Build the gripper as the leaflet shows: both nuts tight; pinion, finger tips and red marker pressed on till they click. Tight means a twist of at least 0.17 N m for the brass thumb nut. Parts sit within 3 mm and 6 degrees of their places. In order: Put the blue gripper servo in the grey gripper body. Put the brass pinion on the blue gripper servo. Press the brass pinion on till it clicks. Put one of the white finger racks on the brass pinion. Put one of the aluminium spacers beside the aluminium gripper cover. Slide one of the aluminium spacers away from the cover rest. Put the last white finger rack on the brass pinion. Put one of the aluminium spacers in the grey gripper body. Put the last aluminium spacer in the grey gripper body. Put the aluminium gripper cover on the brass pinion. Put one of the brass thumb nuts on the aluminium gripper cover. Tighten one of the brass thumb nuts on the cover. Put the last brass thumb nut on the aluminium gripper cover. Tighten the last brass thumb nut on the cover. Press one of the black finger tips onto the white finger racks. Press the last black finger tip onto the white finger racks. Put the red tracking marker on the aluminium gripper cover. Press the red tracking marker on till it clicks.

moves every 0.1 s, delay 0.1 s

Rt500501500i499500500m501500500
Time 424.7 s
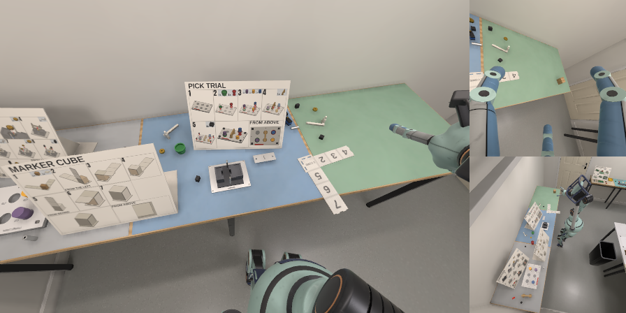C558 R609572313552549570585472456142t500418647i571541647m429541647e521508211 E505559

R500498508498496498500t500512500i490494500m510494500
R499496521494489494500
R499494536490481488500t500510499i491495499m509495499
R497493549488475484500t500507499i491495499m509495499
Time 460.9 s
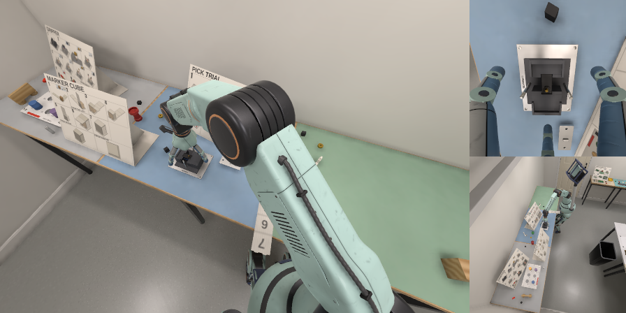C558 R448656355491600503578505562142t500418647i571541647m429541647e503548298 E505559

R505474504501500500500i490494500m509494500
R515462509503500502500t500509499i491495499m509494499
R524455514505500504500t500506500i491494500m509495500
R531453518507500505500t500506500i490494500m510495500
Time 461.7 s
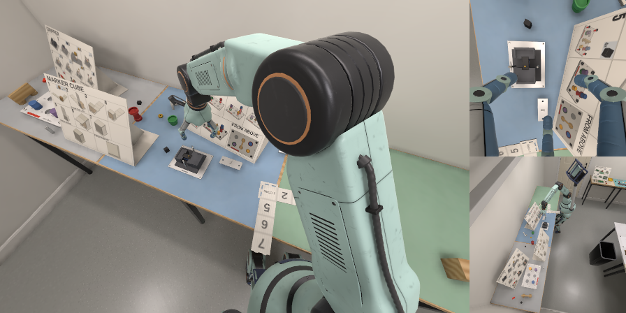C558 R465626365483597516577502564097t500439647i547527647m453527647e520528290 E505559

R540459525503499498500t500508500i490494494m510494495
R541462525503499497500t500508500i490494490m510494491
R543463525503499497500t500509499i489494488m511494487
R545465525503498497500t500511495i491495491m509495490
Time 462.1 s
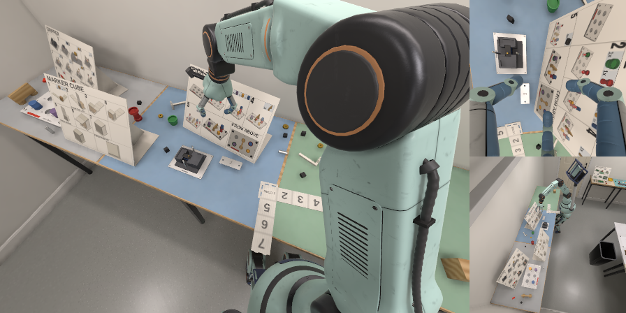C558 R483608376484596522576498565070t500449647i534519641m466520642e529523288 E505559

R547467526502498497500t500512492i496498496m503498495
R548471527502499497500t500512489i498499499m502499499
R550475527501499496500t500511491
R551482526501498495500t500506499i496498499m504498499
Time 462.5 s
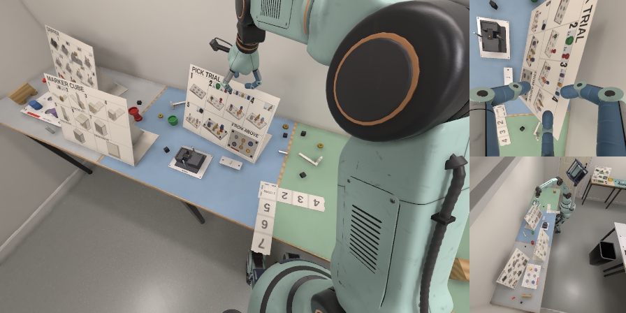C558 R503593387487596525574492567048t500464639i526515633m473515633e536522289 E505559

R553488526501498495500t500496504i499500500m501499500
R555498526500499496500t500498500
R555509524500499496500t500502495i501501500
R552522520500499496500t500503496
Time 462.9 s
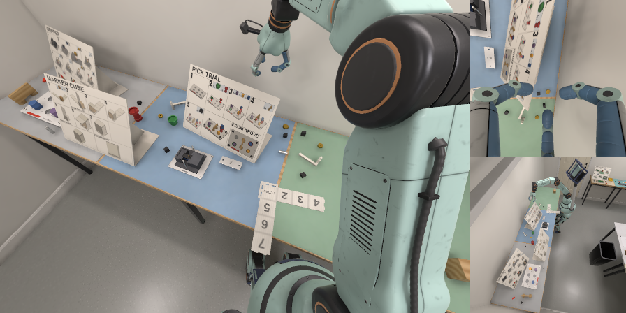C558 R527588398492596525572488569044t500466638i524514633m475514633e543528297 E505559

R548533516501499496500t500502498i497498498m503498498
R541544512500499496500t500502499i501500500m500501500
R534551508499498497500t500501499i498498499m502499499
R528555505499499497500t500505497i496497498m504498498
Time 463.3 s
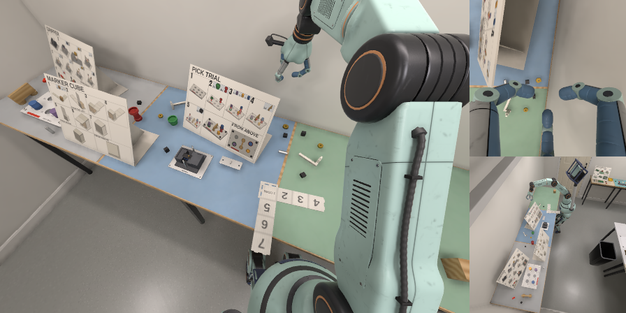C558 R548602406497597525570484570040t500470633i523514632m476513632e550535304 E505559

R524558503498499497500t500501500i501501501m499501501
R519559501494499498500
R515561499491499499500
R512561499489500500500t500499500
